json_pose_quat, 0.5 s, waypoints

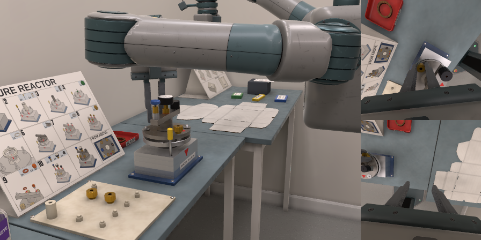R 473 -133 268, 0 0 -100, 0 -100 0, 70. L 537 128 138, -2 3 -100, -80 -60 0, 24. Base. Camera 42 1028 414, 40 -88 -27, -91 -41 -2
{"right": {"position": [0.473, -0.133, 0.268], "rotation": [0.001, 1.000, 0.000, 0.001], "gripper": 0.070}, "left": {"position": [0.537, 0.128, 0.138], "rotation": [0.006, -0.893, 0.449, 0.017], "gripper": 0.024}, "base": [0.000, 0.000, 0.000]}

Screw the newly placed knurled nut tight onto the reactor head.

{"left": {"rotation": [0.001, -0.893, 0.450, 0.018], "gripper": 0.039}}
